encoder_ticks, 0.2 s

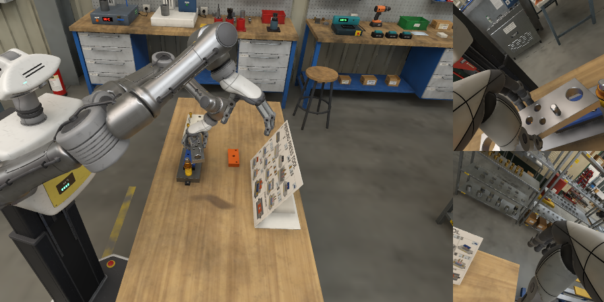R joints 121 23 -68 50 -100 92 -127, 659 130 573, 0 0 -100, 100 0 0, 104, tips 9 -10 133, 25 112 135, 7 113 135, -11 113 131. L joints 31 92 -36 119 122 -99 -117, 377 460 177, 1 -1 -100, 90 43 1, 50, tips 13 -17 134, 26 -83 135, 7 -83 135, -11 -47 60. Torso joints 832. Base. Camera 786 -555 1031, -20 75 -63, 96 28 3
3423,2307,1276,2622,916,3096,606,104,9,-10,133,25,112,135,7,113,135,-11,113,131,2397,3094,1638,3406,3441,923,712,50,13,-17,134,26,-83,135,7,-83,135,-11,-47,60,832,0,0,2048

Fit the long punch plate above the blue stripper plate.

3422,2309,1276,2626,915,3096,607,104,9,-10,133,25,112,135,7,113,135,-11,113,131,2345,3159,1640,3440,3421,924,601,35,16,-61,120,24,-60,130,6,-62,128,-11,-46,60,833,0,0,2048
